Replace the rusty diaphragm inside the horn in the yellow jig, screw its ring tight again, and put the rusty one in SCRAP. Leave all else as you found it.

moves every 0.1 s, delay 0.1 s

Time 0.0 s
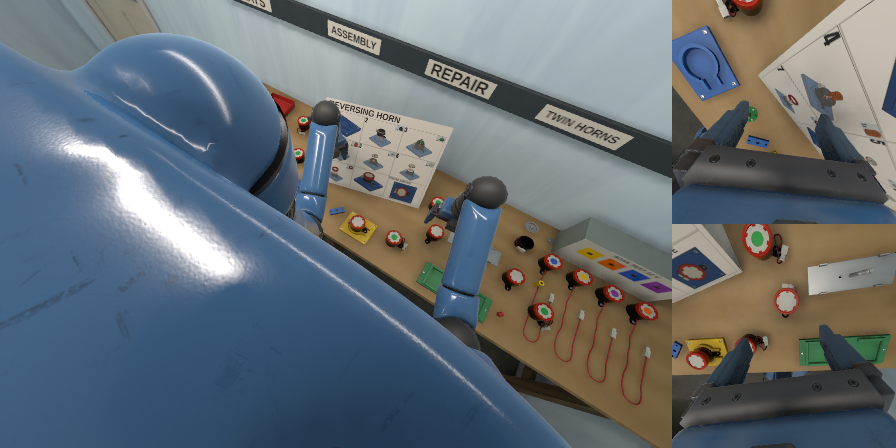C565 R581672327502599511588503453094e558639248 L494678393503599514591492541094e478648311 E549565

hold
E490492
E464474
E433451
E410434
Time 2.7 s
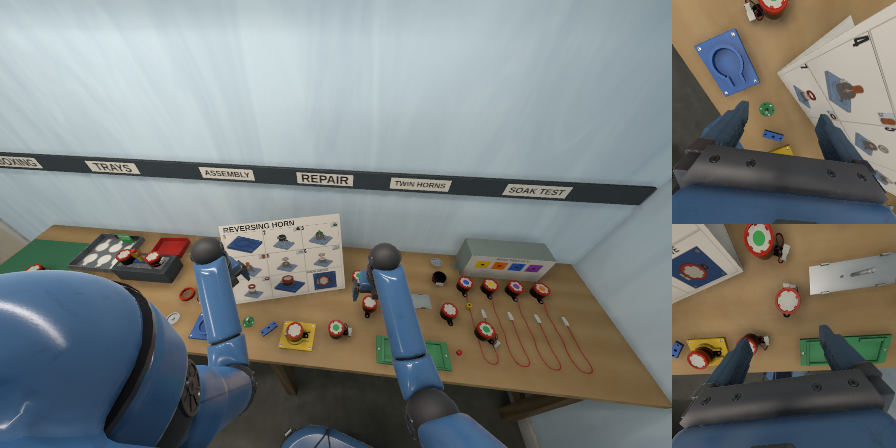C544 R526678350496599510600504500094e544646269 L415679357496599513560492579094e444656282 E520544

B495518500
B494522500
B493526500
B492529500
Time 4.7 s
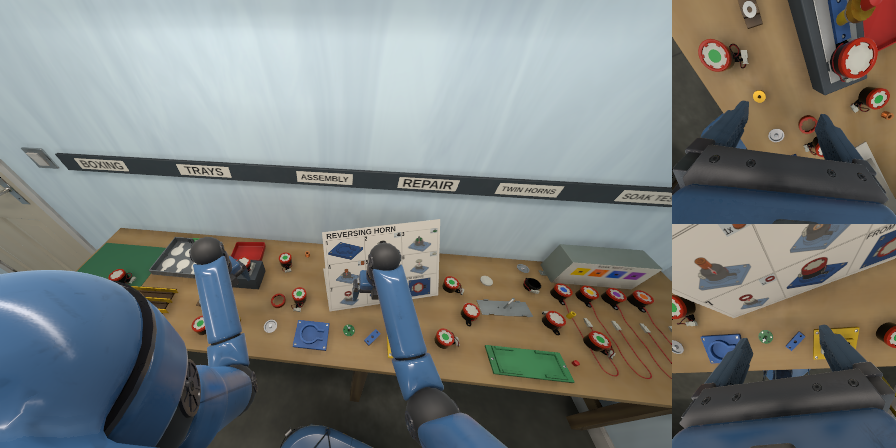C544 R527678350497599510600503500094e548646269 L416679357496599513560492579094e447656282 E520544

B488545500
B489543500
B489540500
B489537500
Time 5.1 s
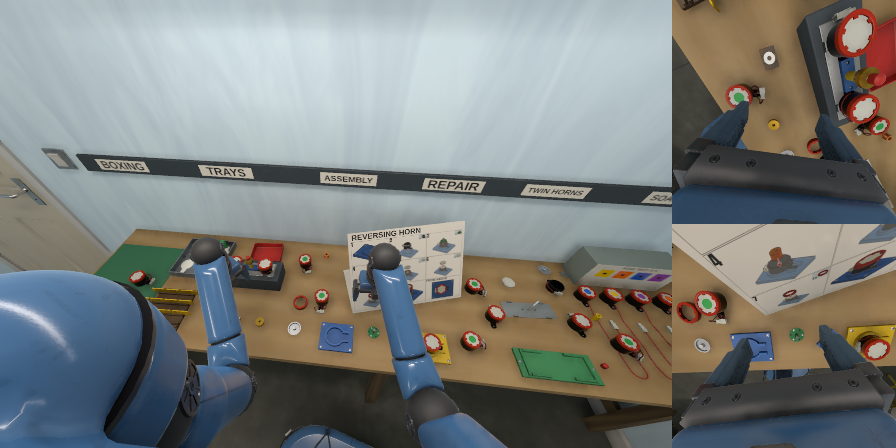C544 R527678349497599510600503500094e547646269 L416680357496599513560492579094e447656282 E520544

B490535501
B491532501
B492529500
B493526500
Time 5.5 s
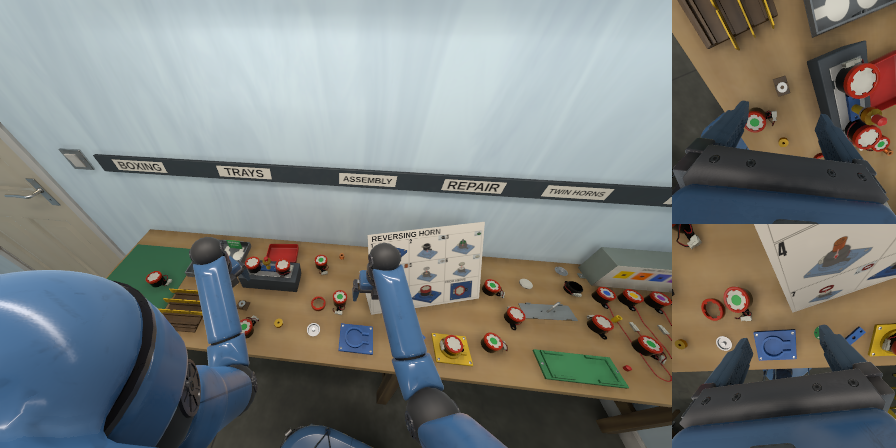C544 R527678349497599510600503500094e547646269 L416680357496599513560492579094e446656282 E520544

B494522500
B495518500
B497514500
B498510500
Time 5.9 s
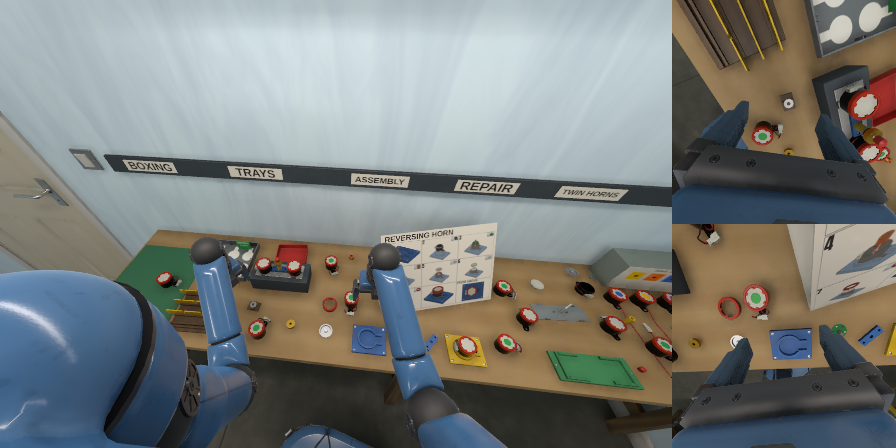C544 R527678349497599510600503500094e546646269 L416680357496599513560492579094e446656282 E520544

B498506500
hold
hold
R502500499500502500480 L503499499500501500472
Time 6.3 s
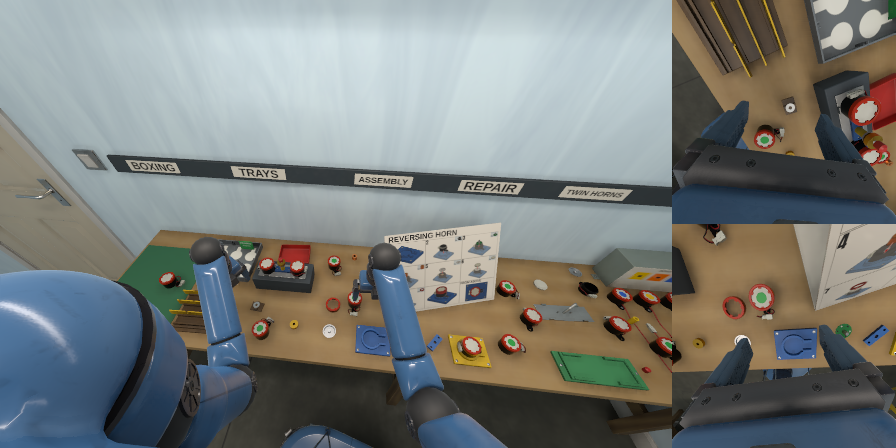C544 R527678349497599510600503500094e545646269 L416680357496599513560492579094e445656282 E520544

R506501498500511501500 L512500497501504499500
R510502496499522502500 L523501494503508498500
R513502495498535504500 L535501490505513497500
R515502494498545504500 L545502487506517496500
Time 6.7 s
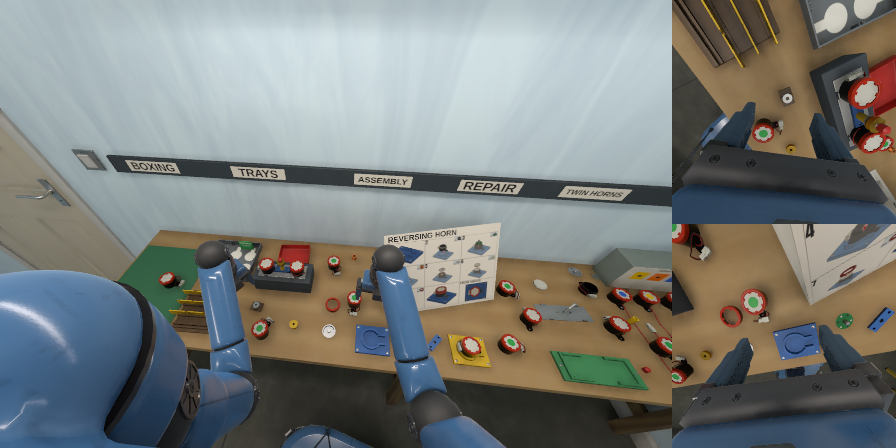C544 R530679348497599510597506476086e546646268 L423680355500599517567488573070e446657278 E520544

R519503493498549504500 L550502486506518496500
R523504492498551504500 L552501486507518497500
R524504492498551504500 L552502486508518497500
R524504492498550504500 L552502486508518497500
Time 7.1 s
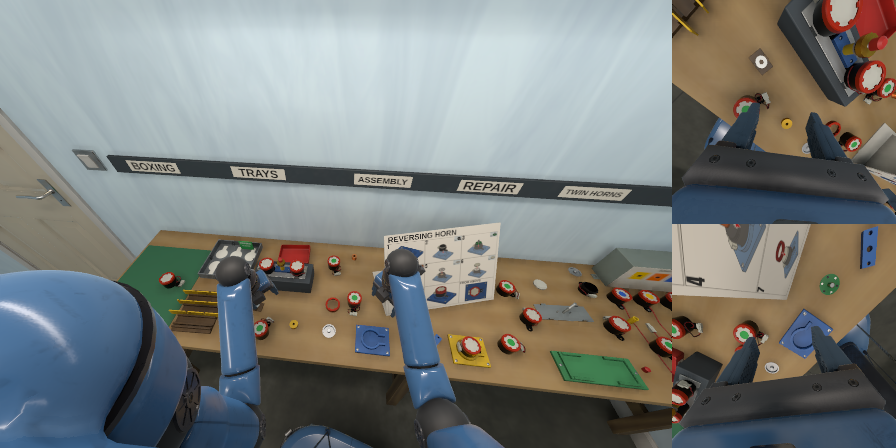C544 R539681345497600509553509415074e549648266 L445681349510596525584478550066e452659265 E520544

R524504491498551504500 L552502486509518497500
R525504490497551504500 L552502486509518497500
R525504490498550503500 L552501486510518498500
R525505491498550503500 L552501486510517498500
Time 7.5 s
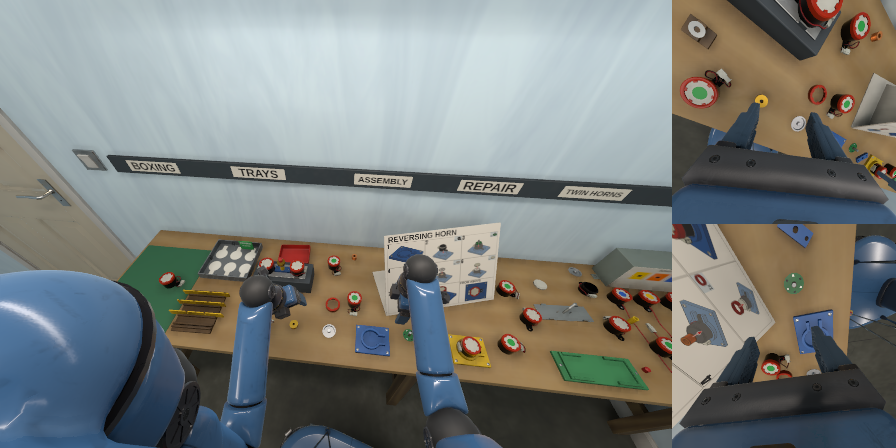C544 R550683341497600507477506403074e553650262 L469682343521592534593470522066e453658251 E520544

R525505492498551503500 L552502486511517499500
R525505491498551503500 L552502486511517499500
R526505491498550503500 L551501486512517499500
R526504491498550502500 L551501486512516500500
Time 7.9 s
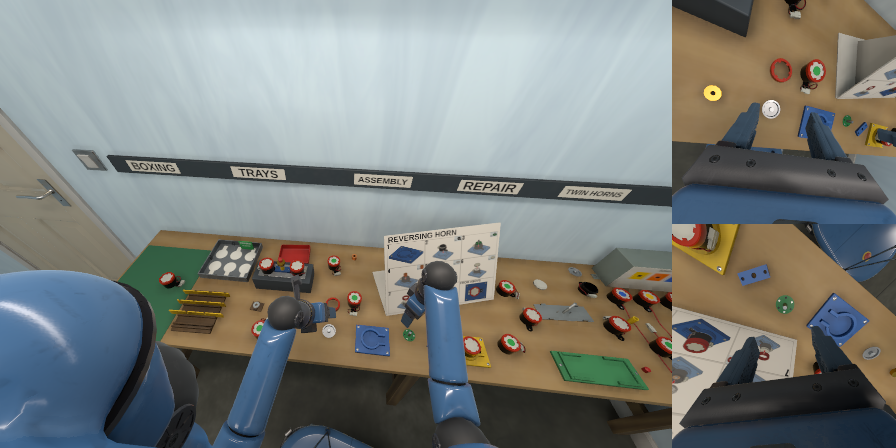C544 R561685337498600506415501448074e557652259 L492682336532585542595469492066e447657241 E520544

R525504491498551502500 L552501487512515500500
R525505491498551502500 L552502487513515500500
R525505491498550502500 L552502486514515501500
R525504491499550501500 L553501486514515501500
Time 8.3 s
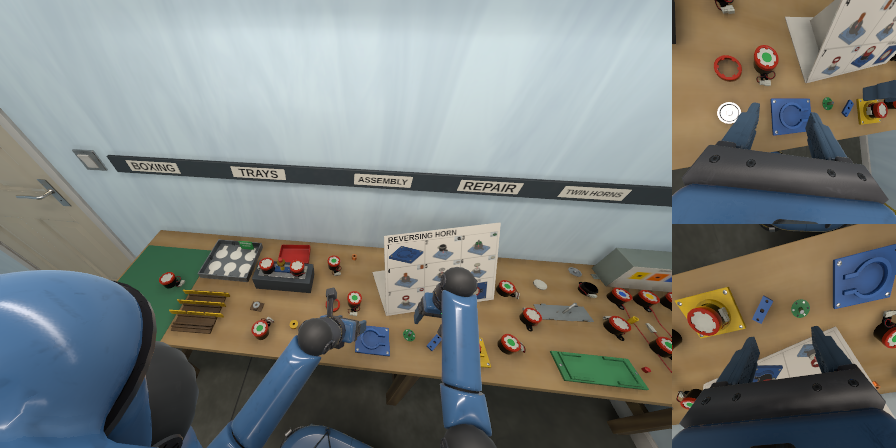C544 R573687333498600504403497523074e560653256 L515683330541577549590474465066e439656243 E520544

R525504491499551501500 L553501486514515501500
R525505491499551501500 L552501486514514501500
R526505491499550501500 L550501486515513502500
R525504491499550501500 L548500487515513502500
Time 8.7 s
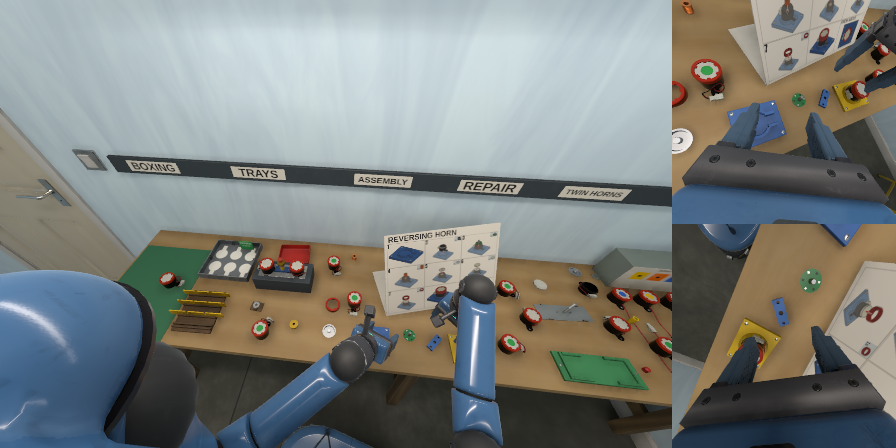C544 R584689329499600503447497585074e563653254 L538683324550567555580487442066e439657251 E520544

R524504491498551501500 L539499490512510502500
R524505491498551501500 L527500493509507501500
R524504492499550500500 L514500496
R522503492499550500500 L504499499501501500500
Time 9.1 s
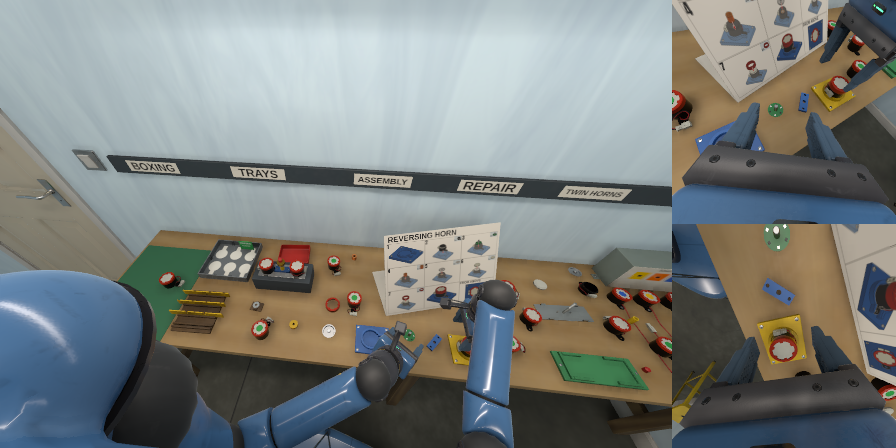C544 R595692326499600501523499597074e566653253 L552684320556559558572500430066e445658256 E520544

R518503493500551500500
R514502495500549500500 L499500500
R512502495499539500500
R511502496499528500500
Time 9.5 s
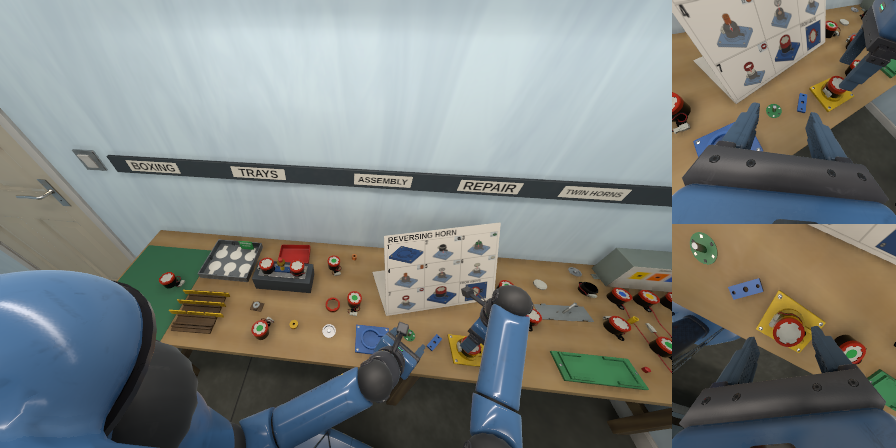C544 R603693323499600501583500556074e569653253 L553684320556559558572500430066e446658257 E520544

R507501498500515499500
R502499500500505499500
R499499500
hold
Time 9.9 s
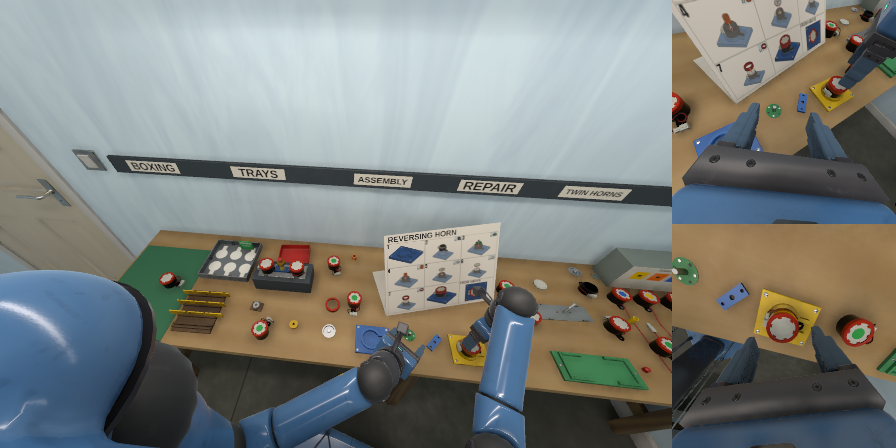C544 R606693322500600500593500538074e570653253 L553684320556559558572500430066e446658257 E520544

hold
hold
R499508500500500500490
R499516500
R499518500
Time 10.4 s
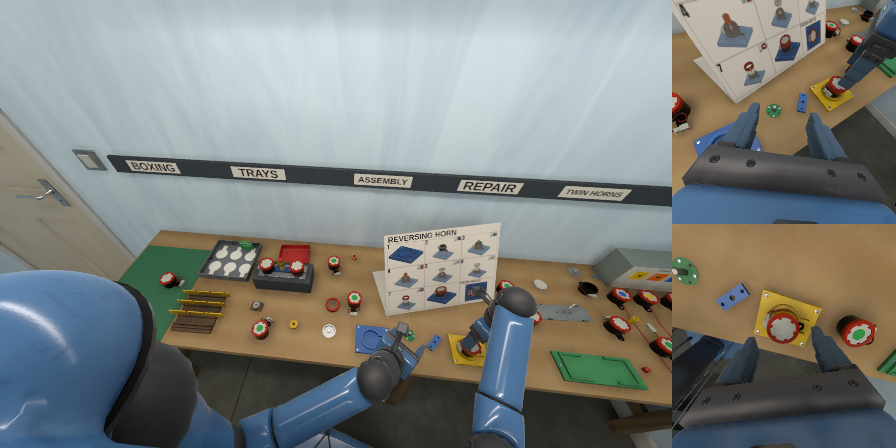C544 R605695322500600500592500538074e570653252 L553684320556559558572500430066e446658257 E520544

R499517500
R500516500
R500513500
R500507500
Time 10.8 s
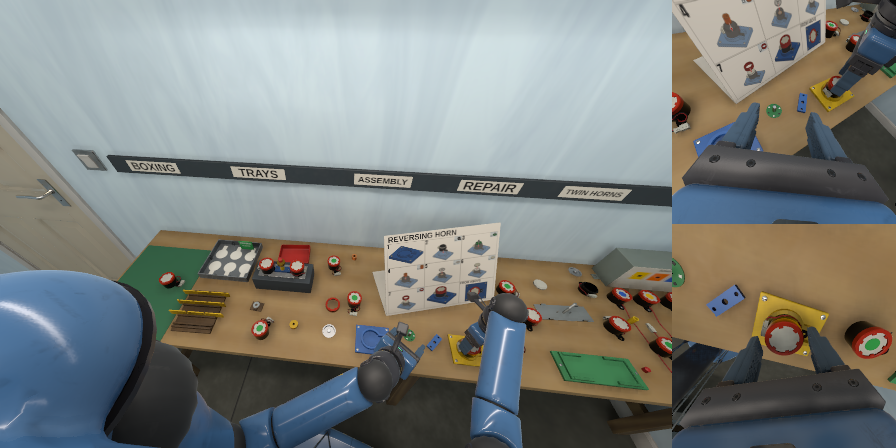C544 R605702322500600500592500538064e569653251 L553684320556559558572500430066e446658257 E520544

R500502500
hold
R499500499500500501460
R499499500500500501460
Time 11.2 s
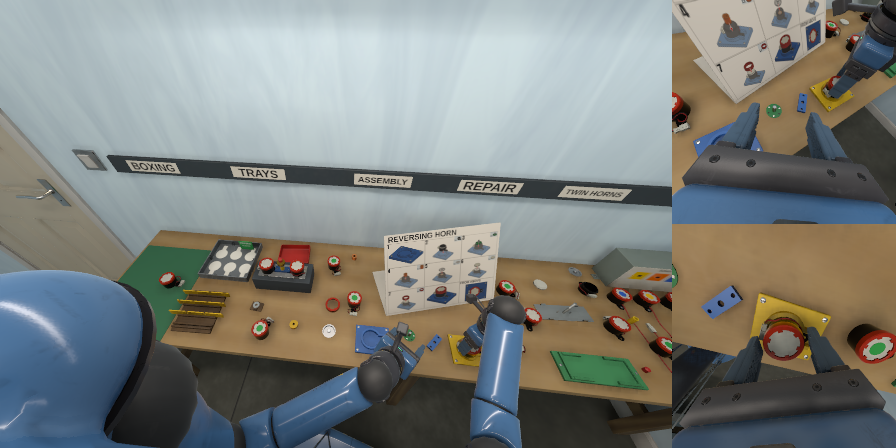C544 R605704322500600500592500538064e569653251 L553684320556559558572500430066e446658257 E520544

R500499500500500500460
R500500500500500500460
R500500500500500500490
R500500500500500500490
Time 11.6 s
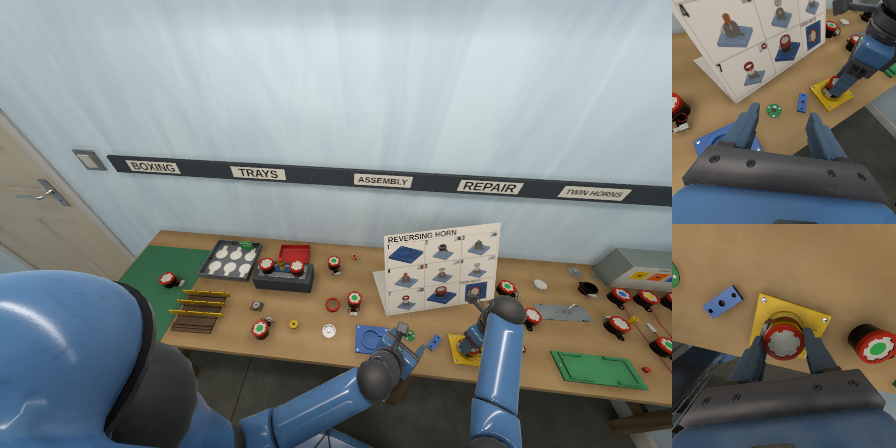C544 R605704322499600500592501538053e569653251 L553684320556559558572500430066e446659257 E520544

R500500500500500500490
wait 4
R500500500500494500500
R500500500500487500500
R500500500500478500500
R500500501501469500500
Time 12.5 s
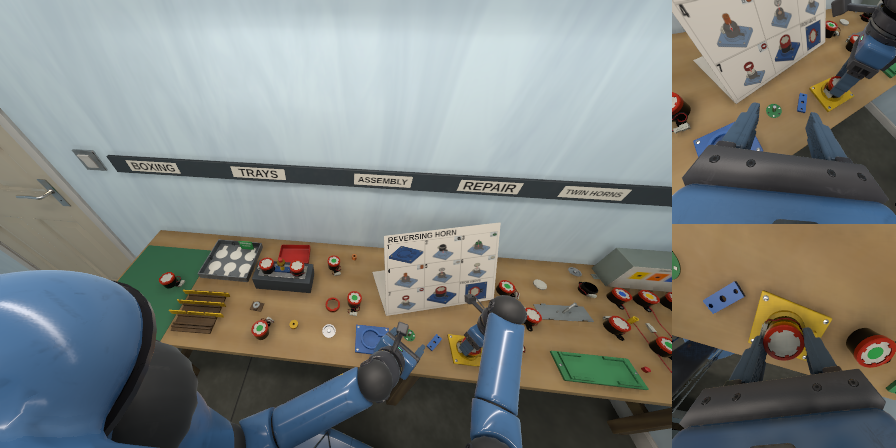C544 R605704322499600500589501546053e569653252 L553684320556559558572500430066e446659257 E520544

R500500501501460500500
R500500501501452500500
R500500501500448500500
R500500500500448500500
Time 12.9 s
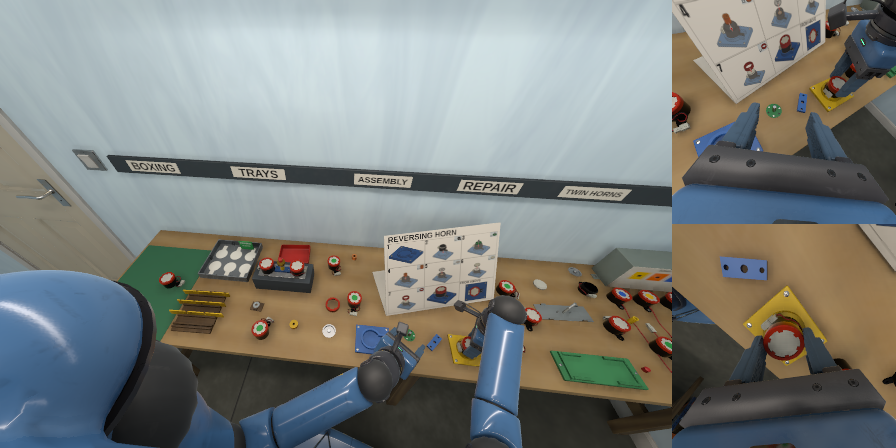C544 R605704322499600500547500588053e569653251 L553684320556559558572500430066e446659257 E520544

R500500500501448500500
R500500500501448500500
R500500500500448500500
R500500500500448500500
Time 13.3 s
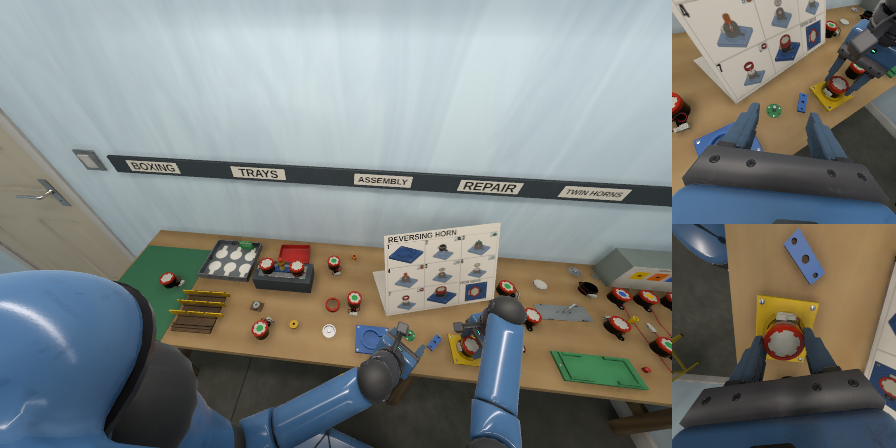C544 R605704322500600500470500595053e569653251 L553684320556559558572500430066e446658257 E520544

R500500500500448500500
R500500500500448500500
R500500500500448500500
R500500500500448500500
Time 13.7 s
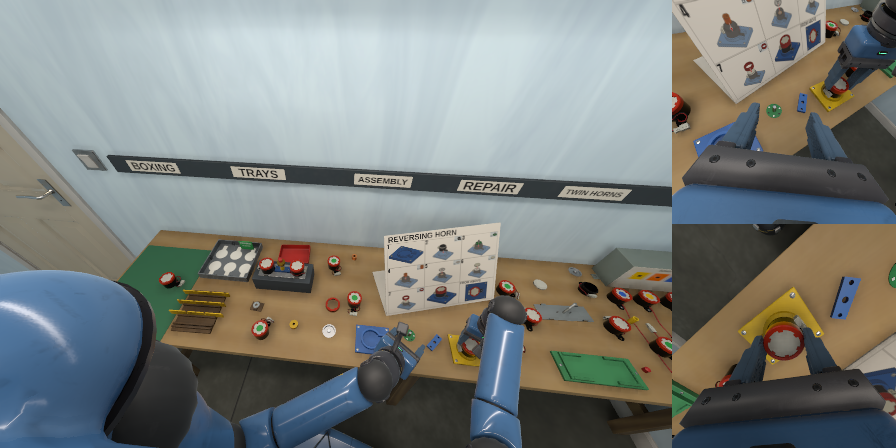C544 R605704322500600500410500544053e569653251 L553684320556559558572500430066e446658257 E520544

R500500500500448500500
R500500500500448500500
R500500500500448500500
R500500500500448500500
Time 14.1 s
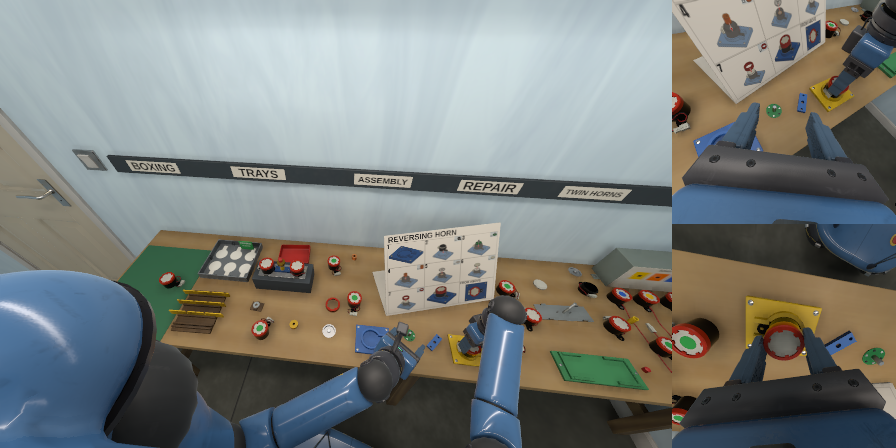C544 R605704322500600500406500466053e569653251 L553684320556559558572500430066e446658257 E520544

R500500500500448500500
R500500500500448500500
R500500500500448500500
R500500500500448500500
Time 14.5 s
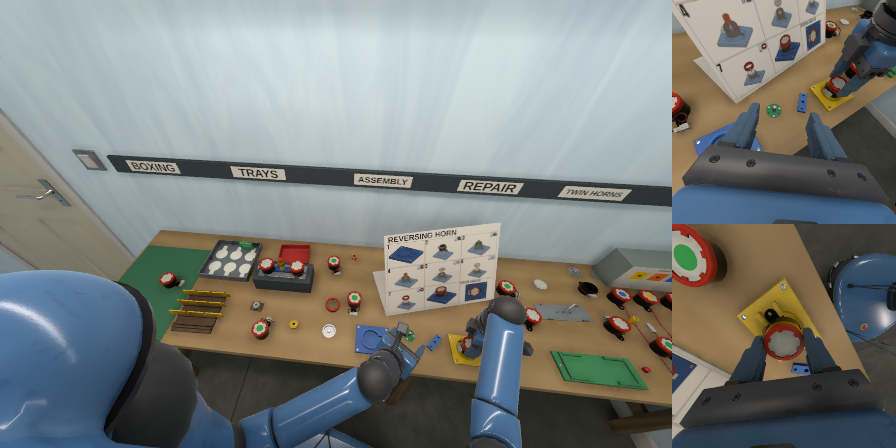C544 R605704322500600500459500409053e569653251 L553684320556559558572500430066e446658257 E520544

R500500500500448500500
R500500500500449500500
R500500500500449500500
R500500500500451500500
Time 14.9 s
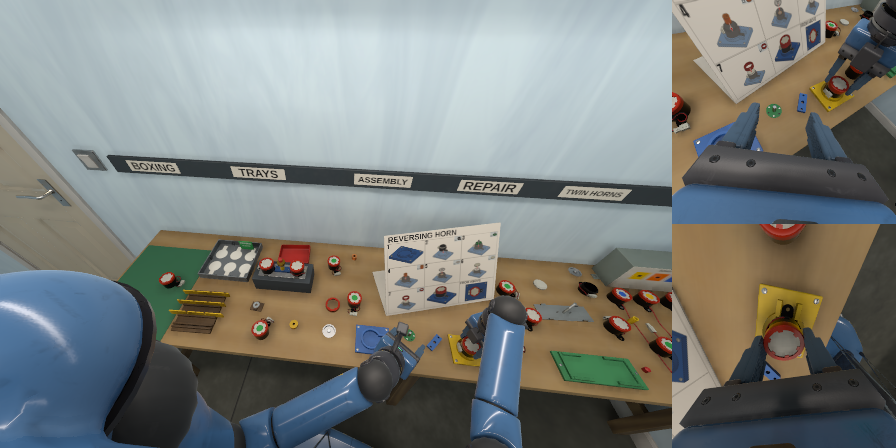C544 R605704322500600500536501407053e569653251 L553684320556559558572500430066e446658257 E520544

R500500500500470500500
R500500500500490500500
hold
hold
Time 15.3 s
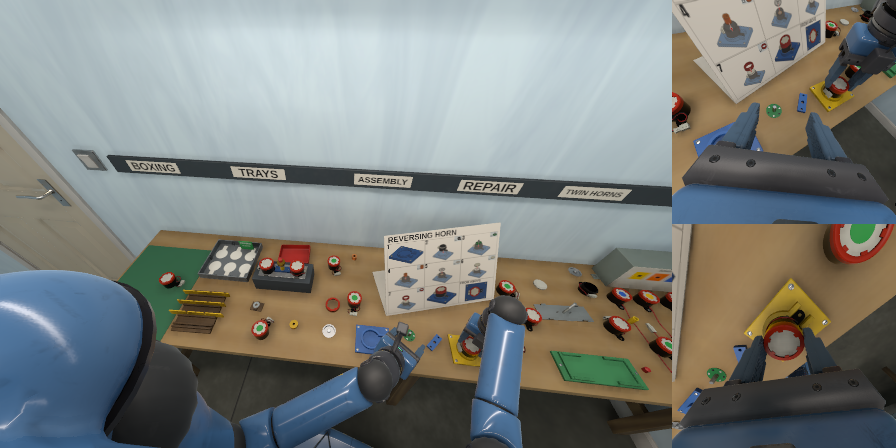C544 R605704322499600500574501433053e569653251 L553684320556559558572500430066e446658257 E520544

R500500500500500500510
hold
hold
hold
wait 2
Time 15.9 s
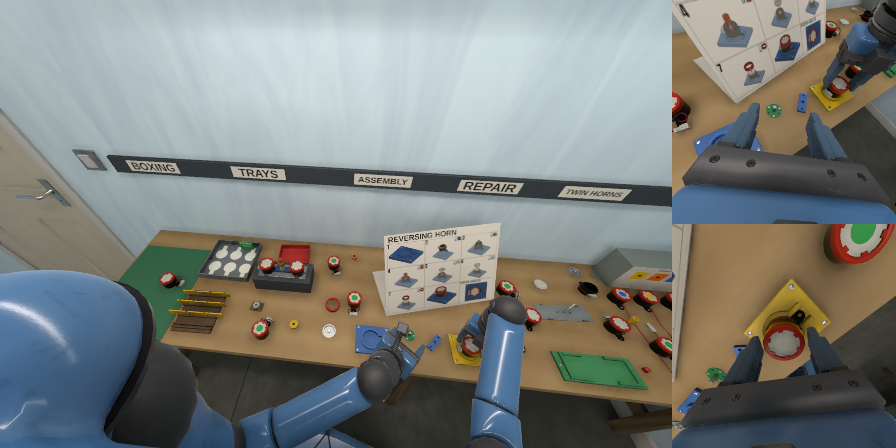C544 R605704322499600500574501433063e569653251 L553684320556559558572500430066e446658257 E520544

R500500500500504500500
R500500500500522500500
R500500500500542500500
R500500500500551500500
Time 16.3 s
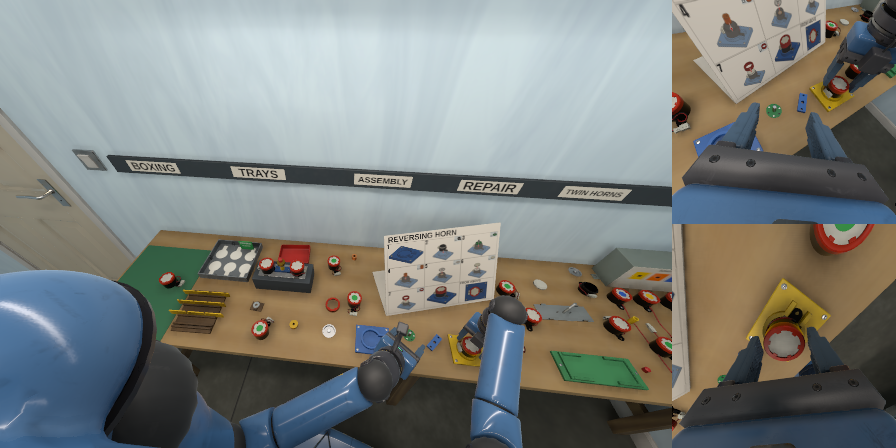C544 R605704322499600500557501418063e569653251 L553684320556559558572500430066e446658257 E520544

R499500500500552500500
R499499500500552500500
R500499500499552500500
R500500500499552500500
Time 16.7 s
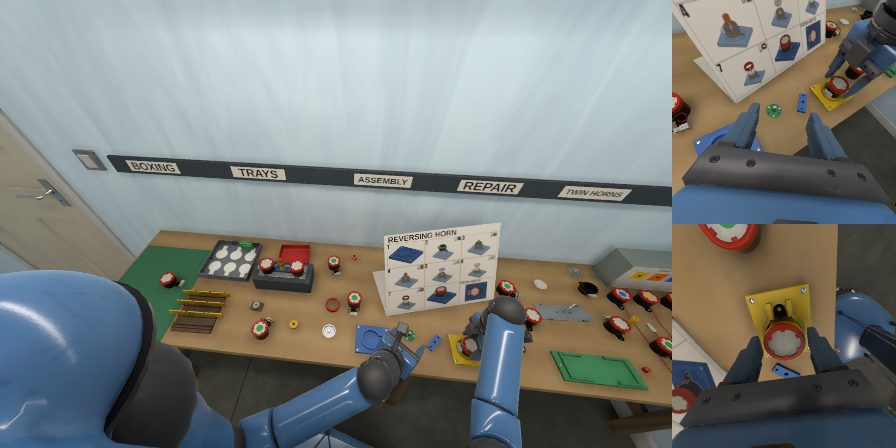C544 R605704322500600500480500402063e569653251 L553684320556559558572500430066e446658257 E520544

R500500500500552500500
R500500500500552500500
R500500500500552500500
R500500500500552500500
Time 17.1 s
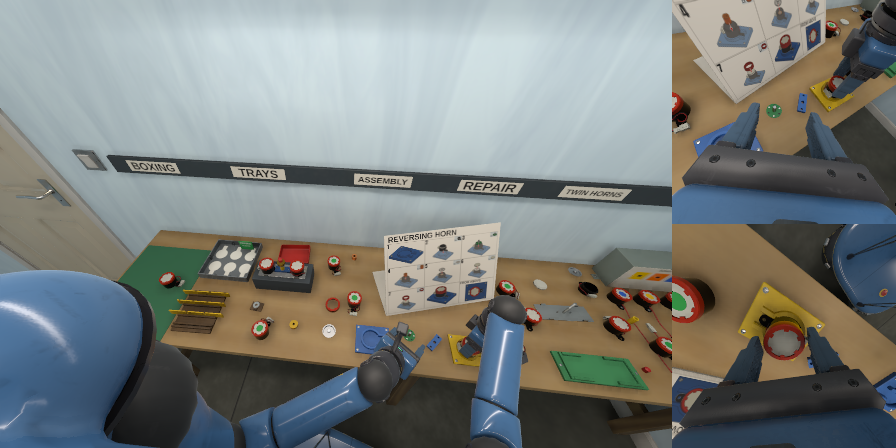C544 R605704322500600500416500446063e569653251 L553684320556559558572500430066e446658257 E520544

R500500499500552500500
R500499499500553500500
R500499500500553500500
R500500500500552500500
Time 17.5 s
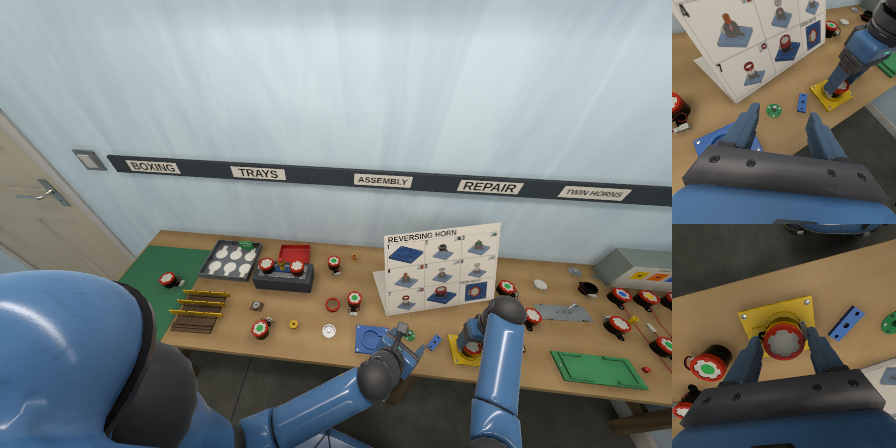C544 R605704322500600500403500524063e569653251 L553684320556559558572500430066e446658257 E520544

R500500500500552500500
R500500500500552500500
R500500500500552500500
R500500500500552500500
